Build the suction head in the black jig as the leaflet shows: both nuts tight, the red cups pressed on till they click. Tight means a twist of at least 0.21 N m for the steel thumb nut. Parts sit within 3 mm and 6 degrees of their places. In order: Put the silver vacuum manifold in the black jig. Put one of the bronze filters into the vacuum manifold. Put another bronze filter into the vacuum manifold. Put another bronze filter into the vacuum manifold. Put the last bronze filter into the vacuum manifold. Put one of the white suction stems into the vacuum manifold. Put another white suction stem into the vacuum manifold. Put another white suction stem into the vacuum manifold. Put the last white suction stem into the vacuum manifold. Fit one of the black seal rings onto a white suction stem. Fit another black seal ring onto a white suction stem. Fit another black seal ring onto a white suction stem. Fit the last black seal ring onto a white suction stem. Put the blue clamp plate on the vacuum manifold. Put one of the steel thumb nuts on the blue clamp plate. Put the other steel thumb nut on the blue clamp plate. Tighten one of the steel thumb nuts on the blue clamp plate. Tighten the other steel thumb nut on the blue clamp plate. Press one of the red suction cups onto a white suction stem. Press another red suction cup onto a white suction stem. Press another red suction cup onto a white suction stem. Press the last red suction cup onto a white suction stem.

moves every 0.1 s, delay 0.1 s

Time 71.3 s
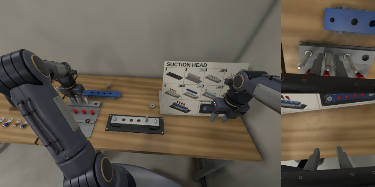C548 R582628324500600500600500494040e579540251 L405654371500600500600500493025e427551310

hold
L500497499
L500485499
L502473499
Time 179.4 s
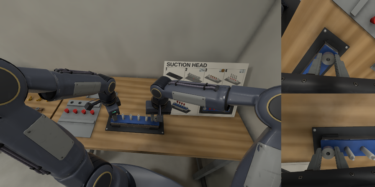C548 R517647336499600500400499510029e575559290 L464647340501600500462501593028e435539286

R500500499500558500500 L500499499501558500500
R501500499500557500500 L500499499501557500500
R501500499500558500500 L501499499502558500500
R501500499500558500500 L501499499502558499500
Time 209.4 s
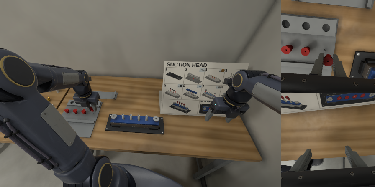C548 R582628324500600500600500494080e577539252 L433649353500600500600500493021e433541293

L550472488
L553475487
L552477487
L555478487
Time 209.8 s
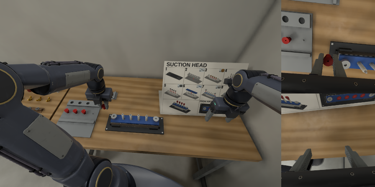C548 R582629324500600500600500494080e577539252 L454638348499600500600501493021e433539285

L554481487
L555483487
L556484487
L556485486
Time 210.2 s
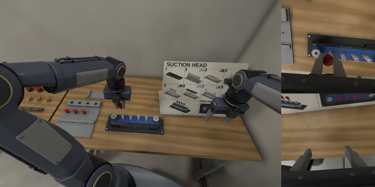C548 R582629324500600500600500494080e577539252 L476630343499600500600501493021e434539285

L555488486
L554492487
L548499489
R500499499 L534509491
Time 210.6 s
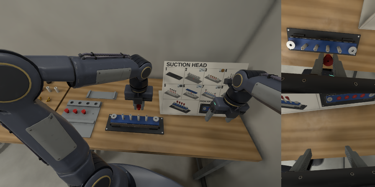C548 R582629324500600500600500494080e577539252 L498626338499600500600501493021e440539292

L518518495
L506523497
L501521499
L499513500
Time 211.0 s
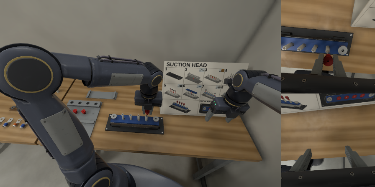C548 R582628324500600500600500494080e577539252 L506633336499600500600501493021e447539298

hold
L499500499
hold
hold
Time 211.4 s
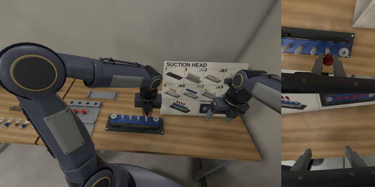C548 R582628324500600500600500494080e577539252 L505636336500600500600500493021e448540299

L500503500
L499506500
L499508500
L499507499
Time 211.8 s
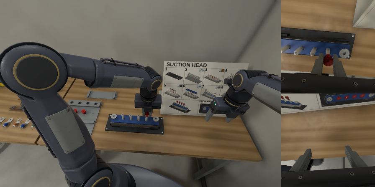C548 R582628324500600500600500494080e577539252 L505637337500600500600500493021e448540300

L500504499
hold
hold
L500500499
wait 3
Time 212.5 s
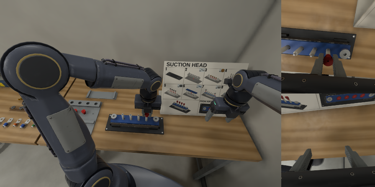C548 R582628324500600500600500494080e577539252 L505638337499600500600501493021e449540300

L500499499
hold
hold
hold
L500500499500500500515
L500500499500500500506
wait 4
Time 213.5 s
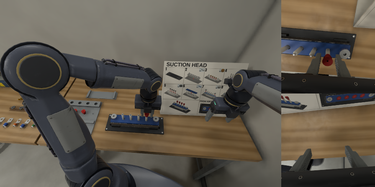C548 R582628324500600500600500494080e577539252 L505638336499600500600501493033e449540300

L499496499
L499485500
L499473500
L498466499
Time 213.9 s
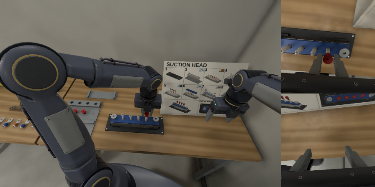C548 R582628324500600500600500494080e577539252 L505636337499600500600501493027e448540299

L493469500500500499505
L479480504
L464493507500500500500
L453505508
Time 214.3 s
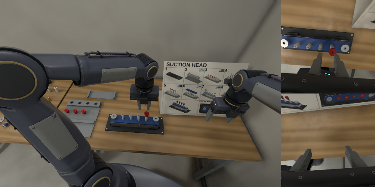C548 R582628324500600500600500494080e577539252 L500624338501600500600499493032e442539293

L447512509
L446515510
L448516510
L449517510
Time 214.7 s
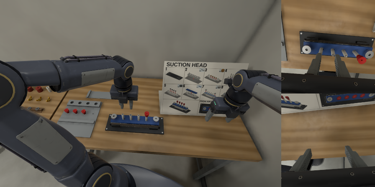C548 R582628324500600500600500494080e577539252 L479629342500600500600500493032e435539286

L447519510
L448518509
L448518509
L449518509
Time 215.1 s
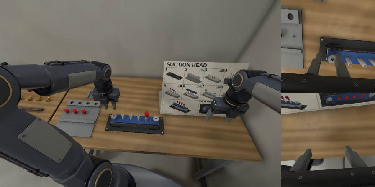C548 R582628324500600500600500494080e577539252 L457637346501600500600499493032e433539283

L448519510
L447519510
L448518510
L449517509
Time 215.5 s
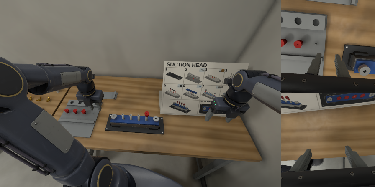C548 R582628324500600500600500494080e577539252 L436645351501600500600499493032e433539287

L453515508
L462511507
L475506505
L487503502
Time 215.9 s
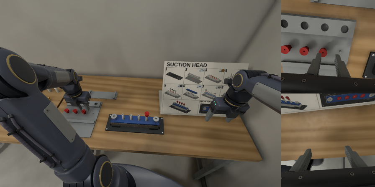C548 R582628324500600500600500494080e577539252 L419651354500600500600500493032e432542295

hold
hold
hold
L500499499
hold
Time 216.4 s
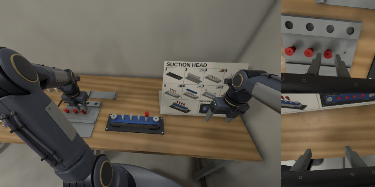C548 R582628324500600500600500494080e577539252 L417652354500600500600500493032e432542296

L500505499
L500514499
L500520499
L500519499
L501512499
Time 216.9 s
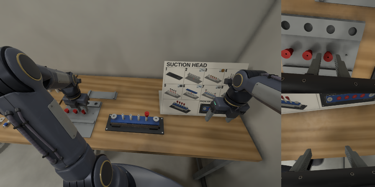C548 R582628324500600500600500494080e577539252 L416656355500600500600500493032e432544300

L501504499
hold
L500499499
L500499499500500500468
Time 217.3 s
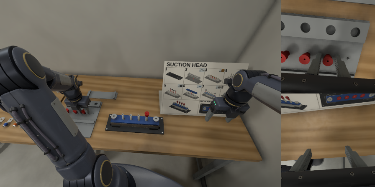C548 R582628324500600500600500494080e577539252 L417660354500600500600500493032e432545302

hold
hold
hold
hold
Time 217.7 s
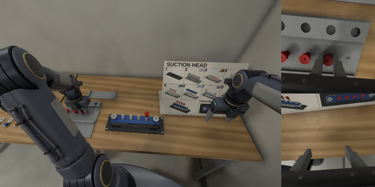C548 R582628324500600500600500494080e577539252 L417660354500600500600500493020e432545302

hold
L500497499
L501485499
L504473498
L515467496
L527469493
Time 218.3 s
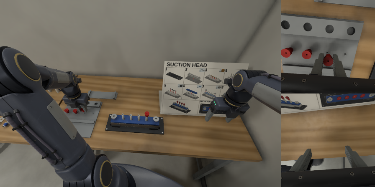C548 R582628324500600500600500494080e577539252 L418653354500600500600500493021e432543298

L539472491
L546473489
L549476488
L549478488
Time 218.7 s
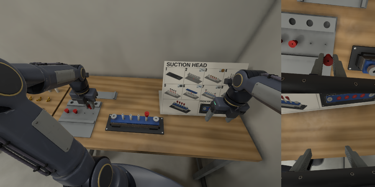C548 R582628324500600500600500494080e577539252 L434641351500600500600500493020e433539287

L550480488
L551481488
L552482488
L550484488
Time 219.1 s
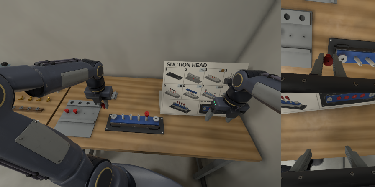C548 R582628324500600500600500494080e577539252 L454633346499600500600501493020e432539280

L552485488
L551487488
L553488488
L551492488
